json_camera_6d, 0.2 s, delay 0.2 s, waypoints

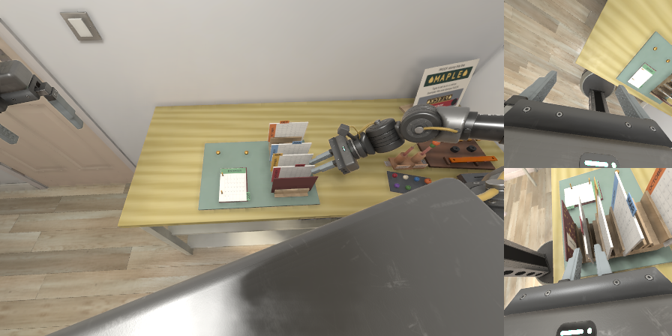R 206 -6 645, -74 39 55, -5 -84 53, 24. L -424 -79 398, 0 54 84, 94 -29 19, 110. Base. Head -20 57. Camera 1454, 0 -54 -84
{"right": {"position": [0.206, -0.006, 0.645], "rotation": [-0.671, -0.367, -0.645, -0.051, -0.844, 0.534], "gripper": 0.024}, "left": {"position": [-0.424, -0.079, 0.398], "rotation": [-0.344, -0.791, 0.506, 0.939, -0.290, 0.185], "gripper": 0.110}, "base": [0.000, 0.000, 0.000], "head": [-0.351, 1.002]}

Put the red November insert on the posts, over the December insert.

{"right": {"position": [0.196, -0.001, 0.652], "rotation": [-0.665, -0.379, -0.644, -0.046, -0.839, 0.542], "gripper": 0.024}, "left": {"position": [-0.424, -0.079, 0.398], "rotation": [-0.344, -0.791, 0.506, 0.939, -0.290, 0.185], "gripper": 0.110}, "base": [0.000, 0.000, 0.001], "head": [-0.351, 1.002]}
